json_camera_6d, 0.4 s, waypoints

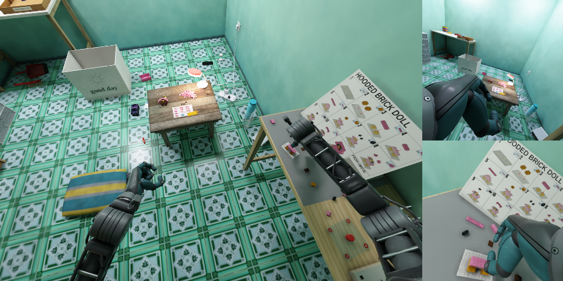R 415 23 806, -1 50 86, 96 -24 15, 12, tips 17 28 106, 17 66 108, 7 43 74, -10 40 66. L -186 118 617, 59 -6 81, 62 68 -40, 13, tips 18 -27 107, 17 -67 107, 6 -44 74, -10 -40 66. Base. Head -13 60. Camera 1516, 0 -50 -87
{"right": {"position": [0.415, 0.023, 0.806], "rotation": [-0.278, -0.832, 0.480, 0.961, -0.236, 0.148], "gripper": 0.012, "thumb": [0.017, 0.028, 0.106], "index": [0.017, 0.066, 0.108], "middle": [0.007, 0.043, 0.074], "ring": [-0.010, 0.040, 0.066]}, "left": {"position": [-0.186, 0.118, 0.617], "rotation": [0.523, -0.733, -0.434, 0.617, 0.677, -0.401], "gripper": 0.013, "thumb": [0.018, -0.027, 0.107], "index": [0.017, -0.067, 0.107], "middle": [0.006, -0.044, 0.074], "ring": [-0.010, -0.040, 0.066]}, "base": [0.000, 0.000, 0.000], "head": [-0.227, 1.048]}

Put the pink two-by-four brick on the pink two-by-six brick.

{"right": {"position": [0.470, 0.010, 0.807], "rotation": [0.221, -0.845, 0.487, 0.975, 0.192, -0.110], "gripper": 0.015, "thumb": [0.017, 0.026, 0.107], "index": [0.017, 0.068, 0.108], "middle": [0.006, 0.043, 0.074], "ring": [-0.010, 0.040, 0.065]}, "left": {"position": [-0.186, 0.118, 0.617], "rotation": [0.523, -0.733, -0.434, 0.617, 0.677, -0.401], "gripper": 0.013, "thumb": [0.018, -0.027, 0.107], "index": [0.017, -0.066, 0.107], "middle": [0.006, -0.043, 0.074], "ring": [-0.010, -0.040, 0.066]}, "base": [0.000, 0.000, 0.000], "head": [-0.226, 1.048]}
